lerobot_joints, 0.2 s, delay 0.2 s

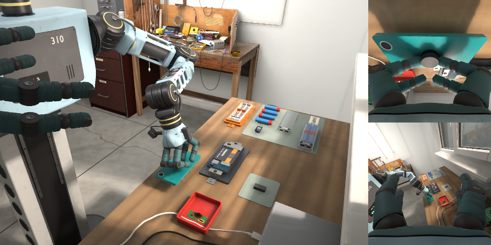R joints 38 52 -2 105 130 -76 65, 454 -186 430, 14 98 -11, 94 -17 -28, 112, tips 19 -66 131, 19 66 131, -19 66 131, -19 -66 131. L joints 46 54 -70 130 42 -87 -16, 409 169 41, 34 2 -94, -6 100 0, 23, tips 19 20 109, 19 -19 109, -19 -14 107, -19 13 106. Torso joints 660. Base. Camera 740 -343 531, -48 73 -49, 83 55 1
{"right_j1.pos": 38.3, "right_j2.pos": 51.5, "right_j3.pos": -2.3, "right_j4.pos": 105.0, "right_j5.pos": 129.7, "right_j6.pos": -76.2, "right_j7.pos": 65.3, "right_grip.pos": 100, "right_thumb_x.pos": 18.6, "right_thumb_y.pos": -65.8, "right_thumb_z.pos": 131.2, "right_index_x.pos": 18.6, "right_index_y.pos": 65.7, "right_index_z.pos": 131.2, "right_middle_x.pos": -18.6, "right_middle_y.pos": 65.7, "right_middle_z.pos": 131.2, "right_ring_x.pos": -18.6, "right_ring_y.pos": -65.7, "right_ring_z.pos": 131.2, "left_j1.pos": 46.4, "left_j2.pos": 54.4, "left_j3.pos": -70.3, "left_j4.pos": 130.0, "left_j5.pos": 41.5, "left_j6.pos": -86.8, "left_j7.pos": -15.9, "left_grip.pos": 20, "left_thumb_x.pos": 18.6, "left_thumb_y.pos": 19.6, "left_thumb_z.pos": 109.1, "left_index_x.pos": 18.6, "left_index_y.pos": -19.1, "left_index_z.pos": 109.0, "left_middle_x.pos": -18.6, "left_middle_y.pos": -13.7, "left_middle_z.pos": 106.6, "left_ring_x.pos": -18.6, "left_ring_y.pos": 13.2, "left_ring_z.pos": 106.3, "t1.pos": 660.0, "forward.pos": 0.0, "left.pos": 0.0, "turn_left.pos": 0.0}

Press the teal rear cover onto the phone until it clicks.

{"right_j1.pos": 38.4, "right_j2.pos": 51.5, "right_j3.pos": -2.4, "right_j4.pos": 105.0, "right_j5.pos": 129.7, "right_j6.pos": -76.2, "right_j7.pos": 65.4, "right_grip.pos": 100, "right_thumb_x.pos": 18.6, "right_thumb_y.pos": -65.8, "right_thumb_z.pos": 131.2, "right_index_x.pos": 18.6, "right_index_y.pos": 65.7, "right_index_z.pos": 131.2, "right_middle_x.pos": -18.6, "right_middle_y.pos": 65.7, "right_middle_z.pos": 131.2, "right_ring_x.pos": -18.6, "right_ring_y.pos": -65.7, "right_ring_z.pos": 131.2, "left_j1.pos": 48.3, "left_j2.pos": 64.7, "left_j3.pos": -64.3, "left_j4.pos": 122.8, "left_j5.pos": 51.9, "left_j6.pos": -78.1, "left_j7.pos": -29.6, "left_grip.pos": 7, "left_thumb_x.pos": 18.6, "left_thumb_y.pos": 15.6, "left_thumb_z.pos": 107.3, "left_index_x.pos": 18.6, "left_index_y.pos": -12.6, "left_index_z.pos": 105.8, "left_middle_x.pos": -18.6, "left_middle_y.pos": -13.3, "left_middle_z.pos": 106.7, "left_ring_x.pos": -18.6, "left_ring_y.pos": 12.7, "left_ring_z.pos": 106.1, "t1.pos": 660.0, "forward.pos": -0.1, "left.pos": -0.2, "turn_left.pos": 0.0}
